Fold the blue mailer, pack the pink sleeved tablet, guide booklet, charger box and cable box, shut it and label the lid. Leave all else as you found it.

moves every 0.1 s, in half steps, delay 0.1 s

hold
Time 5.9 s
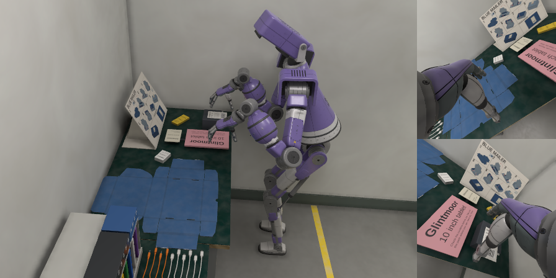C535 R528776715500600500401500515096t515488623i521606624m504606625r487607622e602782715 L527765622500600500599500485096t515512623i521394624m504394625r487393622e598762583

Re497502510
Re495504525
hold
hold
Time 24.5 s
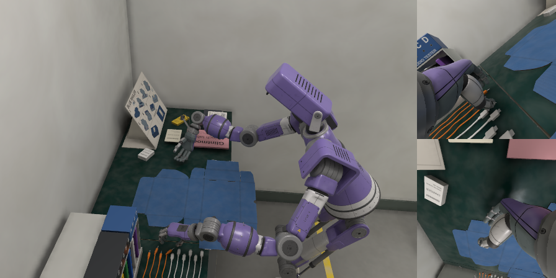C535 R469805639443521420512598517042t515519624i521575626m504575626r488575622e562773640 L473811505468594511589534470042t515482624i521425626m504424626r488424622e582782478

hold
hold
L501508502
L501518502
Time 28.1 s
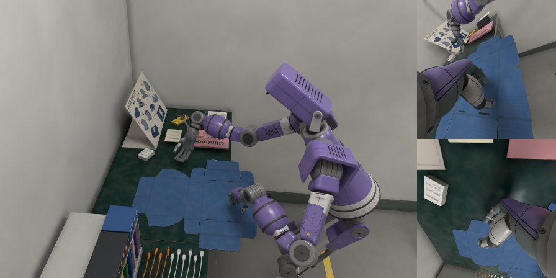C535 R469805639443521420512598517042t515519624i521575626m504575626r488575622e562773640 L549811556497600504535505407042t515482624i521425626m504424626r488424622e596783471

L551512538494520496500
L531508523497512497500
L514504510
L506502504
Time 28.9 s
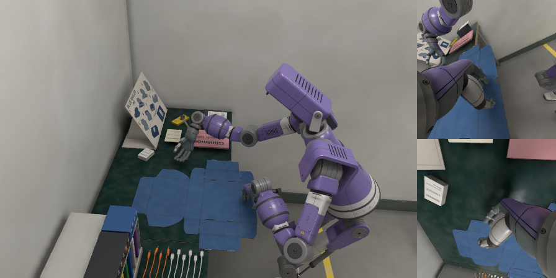C535 R469805639443521420512598517042t515519624i521575626m504575626r488575622e562773640 L561814565500600500521500402042t515482624i521425626m504425626r488424622e594788477

R497488497495500504500t500487500i500513499m500513499r500513500 L500522500t500488500i500512500m500513500r500512500
R494484496493500504500t500483500i500517499m500516499r500516500 L500532500t500489500i500511500m500512500r500512500
R494480496492498507500t500482500i500516500m500517500r500517500 L502538499t500491500i500504500m500505500r500505500
R494482496490498508500t500482499i500514500m500518500r500518500 L502538499t500497500i500504500m500503500r500504500
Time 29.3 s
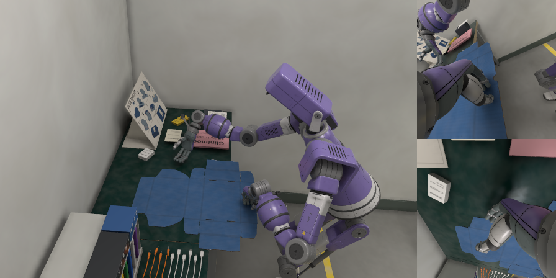C535 R468802638443516420509599513073t515503624i521591625m504591625r488591622e562772640 L561819565500600500521500402016t515470624i521438625m504438625r488437622e595789477

R497484497491500505500i500509500 L502532499t500497500i500502500
Ri500507499 L499528498t500495498i500504499m500502500
R499496496m500502500 L500524500t501485495i500509497m500505498
R496500482 Lt502481493i500511496m500506497
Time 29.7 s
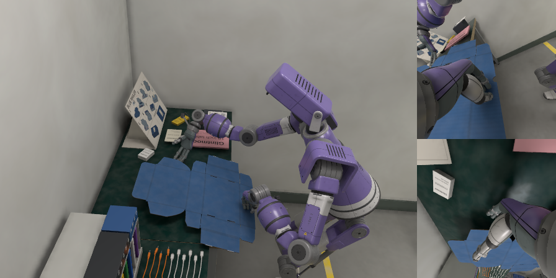C535 R468799638443510419506599509096t515488623i521605625m504606625r487606622e562772640 L561825565500600500521500402008t516464623i521442625m504441625r488440622e598789477

R494500464 Lt501488496i500507498
R492502439 Lt499510504i500494502m500496502
R492500427 L497500499t499511504
R492500433 L496492499m500496502
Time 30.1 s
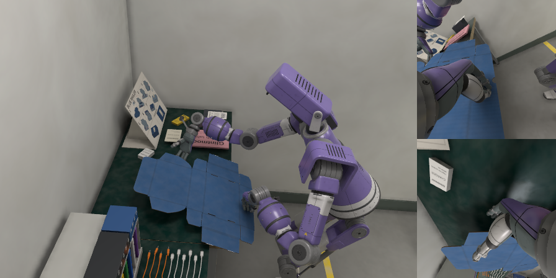C535 R466799631443510419506599509096t515488623i521605625m504606625r487606622e562774636 L561826565500600500521500402000t516456621i521445624m504445623r488441621e599790477

R492500452 L491478499
R495502474 L482458502
L473446503502498499500r500498500
L463452502511484509500r500499500
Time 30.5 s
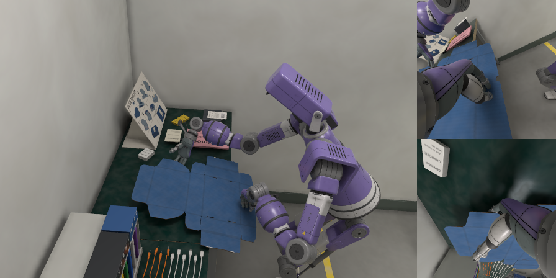C535 R465799620443511419506599509096t515488623i521605624m504606625r487606622e562776629 L559820565500600500521500402010t515466624i521440625m504441625r488440622e596789477

L456470500522466516500
L451486500530456519500r500501500e566516495
L448492503532454521500
R500500500i500502499 L446494503533452523500
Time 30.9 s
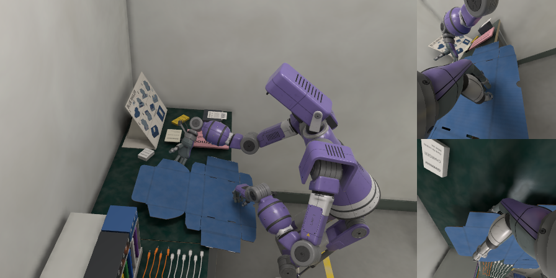C535 R465799620443510419506599509096t515488623i521605624m504606625r487606622e562776629 L549814566488598515542519411010t515466624i521440625m504441625r488440622e600790477

L446496503531452523500
L448498503531452523500
L452500501531454523500
Ri500504499 L456506502526460521500
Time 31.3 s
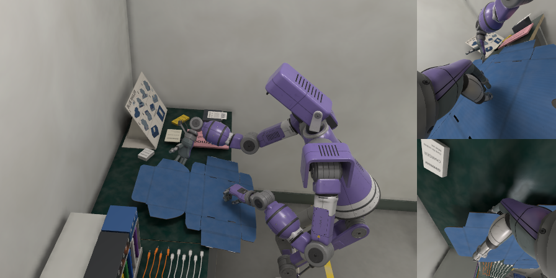C535 R465799620443510419506599509096t515488623i521604625m504606625r487606622e562776629 L538813567468591527562542433010t515466624i521440625m504441625r488440621e616797484

L465514501518470515500
Ri500504499 L473524503509484508500
R502502499501500504500 L482530502503494503500
R509506497504498518500 L485528501
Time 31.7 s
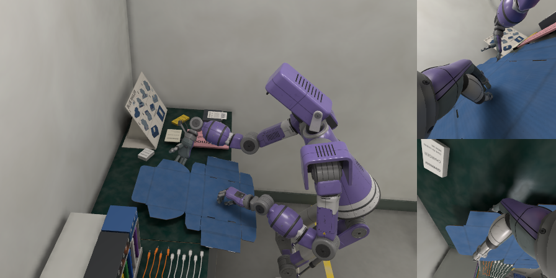C535 R465799620443510419506599509096t515488623i521608623m504606625r487606622e562776629 L529816568453582531569557455010t515466624i521440625m504441625r488440621e627802497

R518510496506498536500i499500500e550560498 L492528501
R528508495506494549500e572574512 L494522500t499504501
R537500496507490557500i499499500e581570527 L496516501t498507502
R543480496507480559500e574552545 Lt498510503
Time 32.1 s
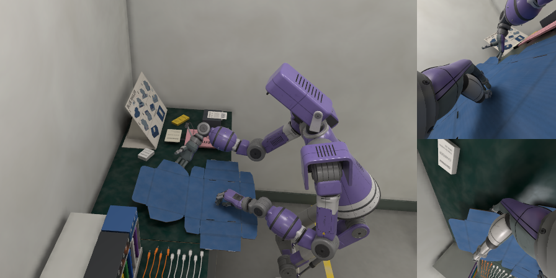C535 R470800619444499417478597513096t515488623i521609623m504606625r487606622e571786629 L528818568452582532569557455003t516459622i521440625m504441625r488440621e626803497

R550462498511472558500e564532559 Lt498511503
R554456498514470554500i500498501e555518564 Lt498513503
R559460499516470554500i500497501e550516548 Lt497515503
R563466500518470553500i500496502 Lt497516504
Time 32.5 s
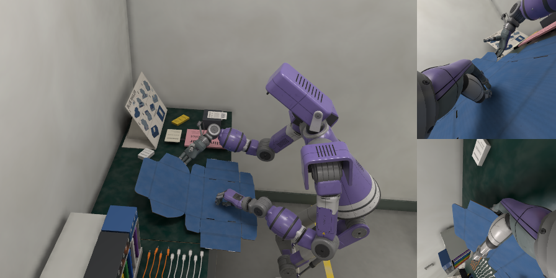C535 R481792618464488408439578513096t515488623i521609623m504607625r487606622e585794640 L528818568452582532568558455003t516459622i521440625m504441625r488440621e626803497

R565470499520472552500i499495502 Lt497518504
R564476497524474551500i499495502 Lt497519505
R566482497526476552500i499494502 Lt497520505
R570486493529478554500 Lt496521504
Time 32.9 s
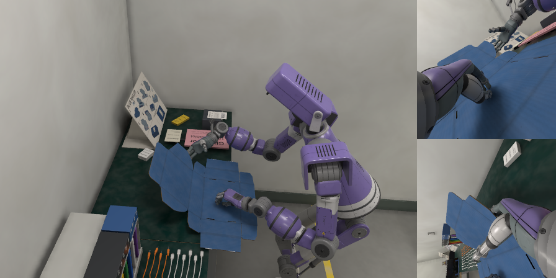C535 R496787618486494401412547509096t515488623i521608623m504607625r487606622e594797645 L528818568452582532568558455004t516460623i521440625m504441625r488440621e626803497

R567490492530484551500i500494502 Lt496522504
R567496492533490552500m500499500 Lt496523504
R566500490533494552500i501494502
R554502490526496540500 Lt496523503
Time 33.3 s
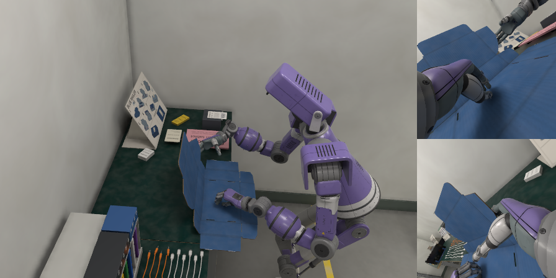C535 R509786617494512401401514507096t515488623i520607624m504606625r487606622e605801646 L527818568452581532568558456006t516462624i521440625m504441625r488440621e626803497

R536502494518496528500 Lt496524503
R516502497509496514500
R505502496502498506500i501497501 Lt496525502
hold
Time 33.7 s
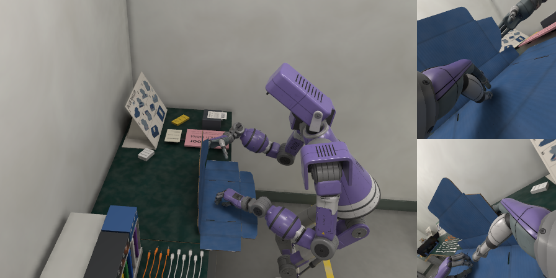C535 R517787616492524403401491506096t515488623i520604625m504606625r487606622e613803645 L527818568451581532568558456007t516463624i521440625m504441625r488440621e626803498

R499500498i501498500 Lt496526502
Ri501498500
Lt496526503
Ri501497501
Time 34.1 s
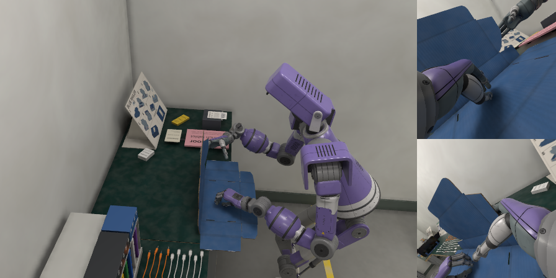C535 R517787616492524403401491506096t515488623i521604624m504606625r487606622e613803644 L527818568451581532568558456008t516464623i521440625m504441625r488440621e626803498

Ri501495502 Lt495526503
Ri501493502 Lt495527503
Ri501493502
Ri500493502
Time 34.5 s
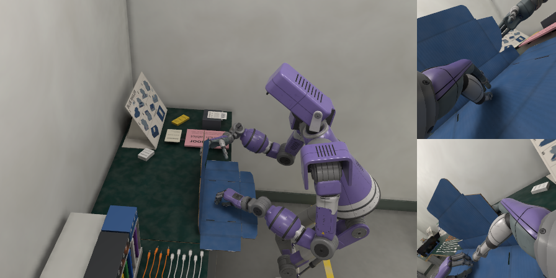C535 R517787616492524403401491506096t515488623i521601625m504606625r487606622e613803644 L527818568451581532568558456009t515464623i521440625m504441625r488440621e626803498

hold
Ri500494501
hold
hold
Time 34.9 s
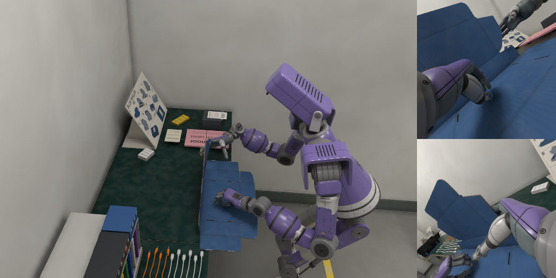C535 R517787616492524403401491506096t515488623i521597626m504606625r487606622e613803644 L527818568451581532568558456009t515465624i521440625m504441625r488440621e626803498

hold
Ri499497501
hold
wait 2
Ri500498500
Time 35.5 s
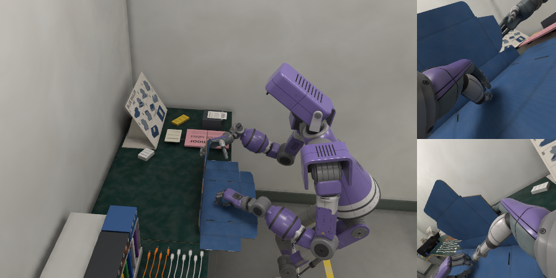C535 R517787616492524403401491506096t515488623i521596627m504606625r487606622e613803644 L527818568451581532568558456009t515465624i521440625m504441625r488440621e626803498

Ri500499500
hold
Ri500499500
Lt495527503
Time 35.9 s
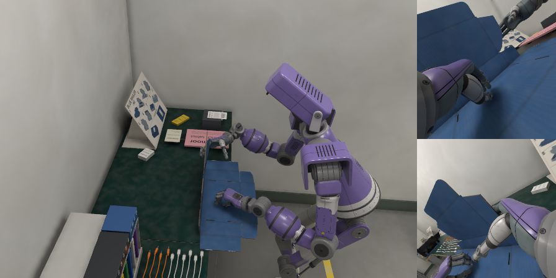C535 R517787616492524403401491506096t515488623i521597626m504606625r487606622e613803644 L527818568451581532568558456009t515465624i521440625m504441625r488440621e626803498

R504504501506494504500
R514508504516482511500
R523512505527470518500i500497501 L505520496497500499500
R529518505536462526500 L509520495498498501500
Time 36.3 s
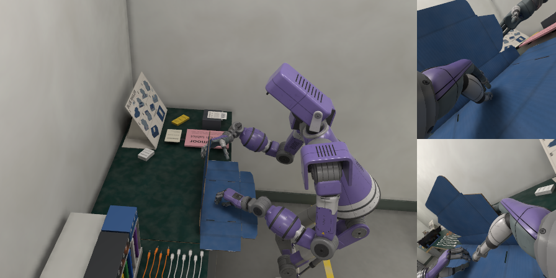C535 R519788616499531405401485496096t515488623i521599626m504606625r487606622e612802646 L527817568451581532568559456009t515465624i521440625m504441625r488440621e626803498

R529522505540456531500 L513520496500496500500
R525524504544452531500i499495501 L516518497501494502500
R514524504544450531500e454470532 L520518497502492506500
R506524504545450533500e448468526 L522518497503492508500t498528502
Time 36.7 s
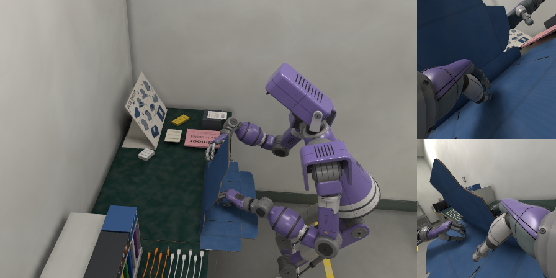C535 R526794618517559421413471460096t515488623i521598626m504606625r487606622e607797655 L529818568447578532567562459008t513464624i521440625m504441625r488440621e630803500

R497522505547450533500i500497500e445466525 L524518496504490507500t500528502
R493518504547450533500 L525518498504490507500
R489514504547450533500i500499500 L525518498504492505500t502528503
R484510503545452533500i500497501 L523518499502492506500t503527503
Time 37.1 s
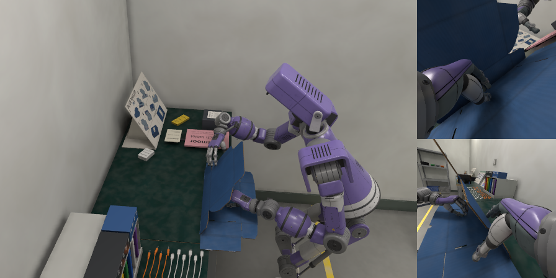C535 R525799620523585453443473423096t515488623i520596626m504606625r487606622e596790660 L533817568439573531565569467010t511465623i521440625m504441625r488440621e640802506

R484506501544452531500 L517518501501494504500t504527503
R485504499542454530500 L511518501t505527503
R487504498539458529500i501498500
R493508498531466523500i501499500e480470517 Lt506526503
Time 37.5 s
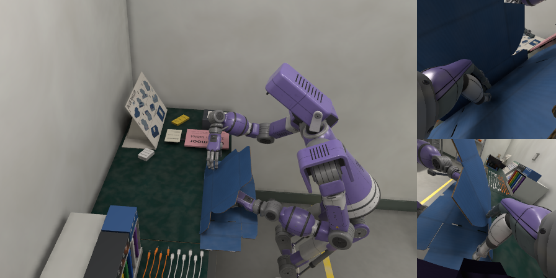C535 R521800622511599489478492403096t515488623i520595627m504606625r487606622e586783662 L534817567435569530563572470010t512465624i521440625m504441625r488440621e646801510

R499512498522476516500i501500500e494478519 Lt506526503
R506516498514484510500i501499501 Lt507526503
R508518497506492506500
R508518499i501499500 Lt508525503
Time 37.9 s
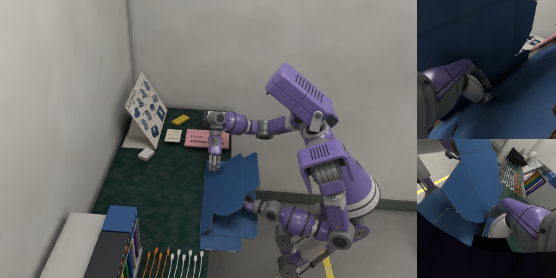C535 R521803622500600505494505400096t515488623i520596627m504606625r487606622e583779664 L534817567435569530563572470010t513465624i521440625m504441625r488440621e646801510

R506516500i501500500 Lt508525503
Ri501501499 Lt508525503
Ri502501500 Lt508525503
Lt504506501i500502499m500501499
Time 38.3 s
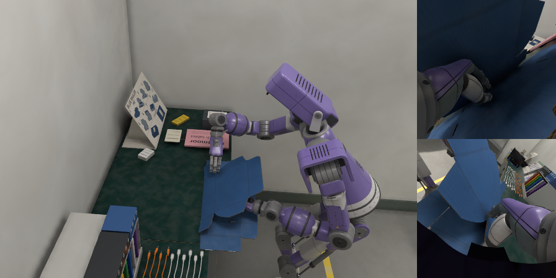C535 R522804622499600504494504400096t515488623i520596626m504606625r487606622e585780665 L534817567435569530563572470010t514466624i521440625m504441625r488440621e646801510

Ri502501500 Lt502496499i500505499m500502499
Lt503490497i500507498m500504499
Ri503502499 Lt502490497i499507498m500504499
Lt500508503i500496501m500498501
